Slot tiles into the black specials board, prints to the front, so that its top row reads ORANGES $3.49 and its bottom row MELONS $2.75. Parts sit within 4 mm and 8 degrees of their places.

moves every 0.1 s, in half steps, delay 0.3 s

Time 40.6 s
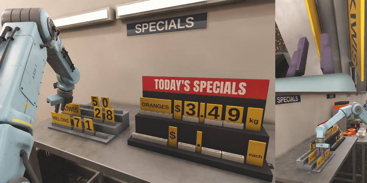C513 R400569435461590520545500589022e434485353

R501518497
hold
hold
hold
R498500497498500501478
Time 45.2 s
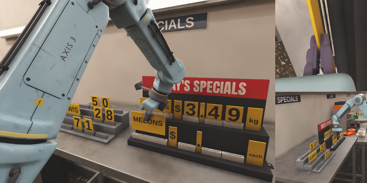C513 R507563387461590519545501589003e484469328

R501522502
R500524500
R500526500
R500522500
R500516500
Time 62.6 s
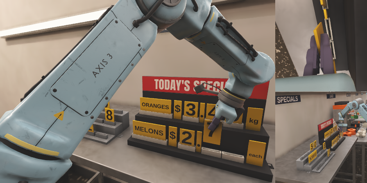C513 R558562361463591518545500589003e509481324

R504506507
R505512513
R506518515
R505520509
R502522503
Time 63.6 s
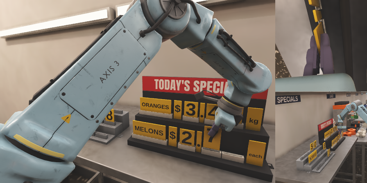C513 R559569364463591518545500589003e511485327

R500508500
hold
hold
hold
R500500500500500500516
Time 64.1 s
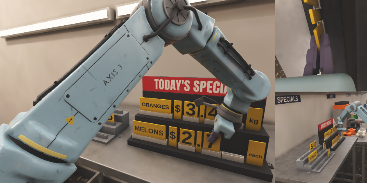C513 R559574364463591518545500589003e513487328

R501500502
R502498503
R502494503
R502484503
R500470504
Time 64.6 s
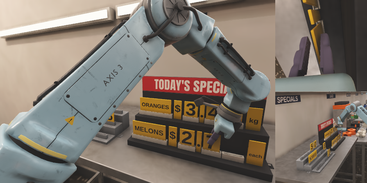C513 R560574364463591518545500589022e513487328

R496446505
R489428509
R467424523
R445434541
R424450552
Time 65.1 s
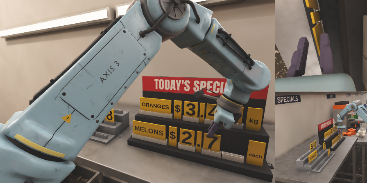C513 R560567365463591518545500589022e511485327

R415462557
R410470560
R411476562501500502500
R408480561
R408484561
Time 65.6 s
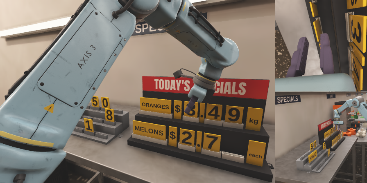C513 R544551376463591518545500589022e498475327

R407486562
R409488563501500502500
R409488563
R407490562
R407492562
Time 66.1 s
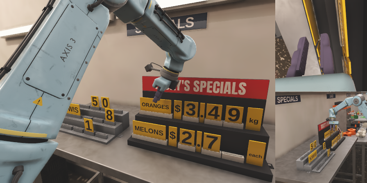C513 R519546393463591519545500589022e483470330

R408492564501500502500
R409492566
R408494564
R408496564501498502500
R408496564
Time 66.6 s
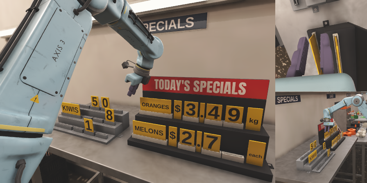C513 R491543412462590519545500589022e472470335

R409498566501500502500
R409500566
R411504567
R410508568
R414516567
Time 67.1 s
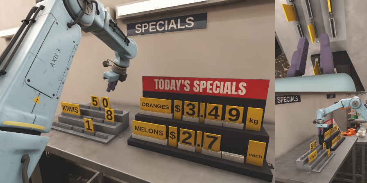C513 R466542430461590519545501589022e462475344

R424526564
R448538550
R470546536
R489548518
R498548504
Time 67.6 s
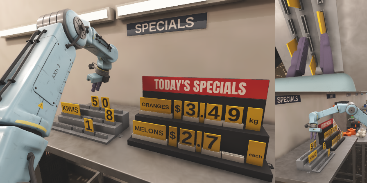C513 R445546446461590519545501589022e453486357

R500540496
R500532496
R499518498
hold
hold
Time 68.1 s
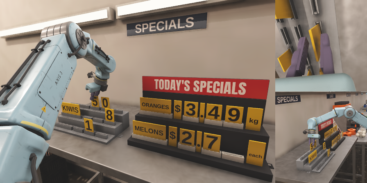C513 R441559450461590519545500589022e451492362

hold
hold
R503500501
hold
R502500499
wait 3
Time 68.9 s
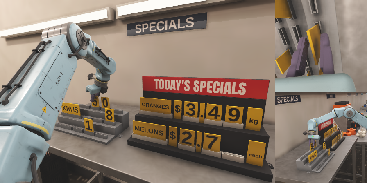C513 R441560450460590519545500589022e451493362

R498500497501500502478
R496500493
R496500493
R496498498
R500488500
R500472500
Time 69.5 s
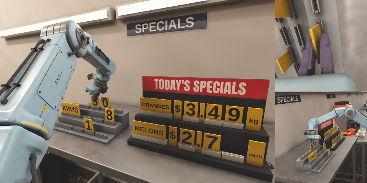C513 R441560449460589520545500589004e451492361

R500446500
R500422500
R500410500
R503410498
R516426488
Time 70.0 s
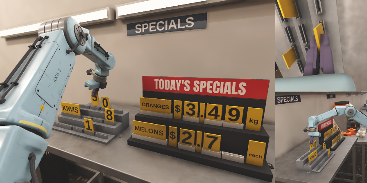C513 R441551449460589520545500589003e451490360

R532446475
R552470459
R571482443
R582492435
R583502432
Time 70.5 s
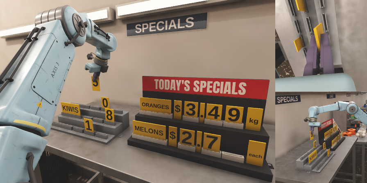C513 R444533446460589520545500589003e453484355

R581508433
R583510432
R583512432
R581512433
R584514434
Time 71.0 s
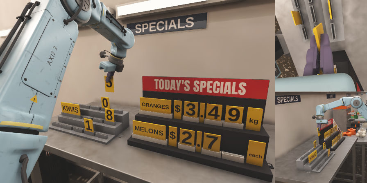C513 R468532427460589520545500589003e461473342

R582516435
R581518436
R581518433
R583518432
R584518434
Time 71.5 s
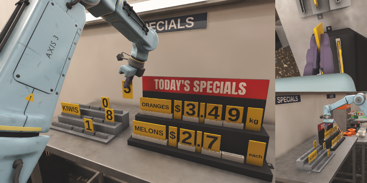C513 R490536409460589520545500589003e470468332

R585520435
R582520435
R582520435
R582520437
R583522439
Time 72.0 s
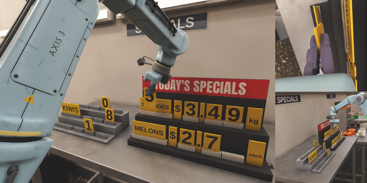C513 R511540393460589520545500589003e479467326

R584522438
R586524437e547520498
R584524438
R585526440
R586526442
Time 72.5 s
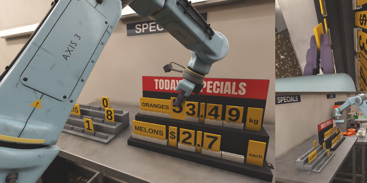C513 R536546374460589520545500589003e491470323

R587530446
R587534451
R579538464
R568542478
R543538494
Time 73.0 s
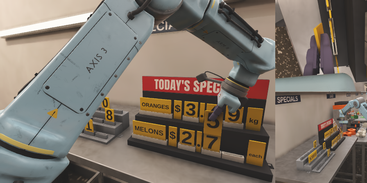C513 R559554358460589520545501589003e507478321

R521528504
R506514506
R504504502
hold
hold
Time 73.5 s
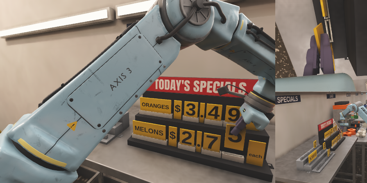C513 R572563354460589520545501589003e519489321

R503506505
R507512512
R507518512
R503520510
R501520506
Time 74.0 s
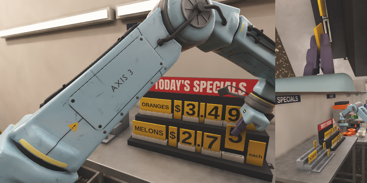C513 R572563355460589520545500589003e520490322

R501524502
R500526500
R500524500
R500520500
R500516500
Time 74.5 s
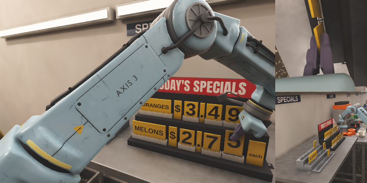C513 R573570357460589520545500589003e522493324

R500510500
hold
hold
R500500500500500500516
R501500502
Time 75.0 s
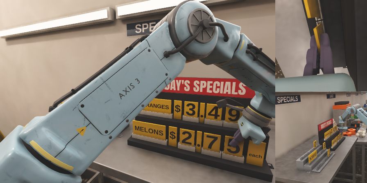C513 R573574357460589520545500589003e523495324

R502498503
R502494503
R502486503
R501476502
R500454500
R498434497
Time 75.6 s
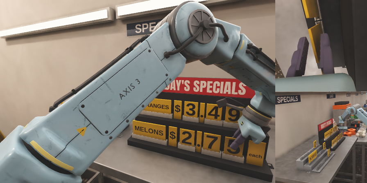C513 R574574358460589520545500589022e523495324

R489422481
R480422461
R471428441
R468442431
R466456432
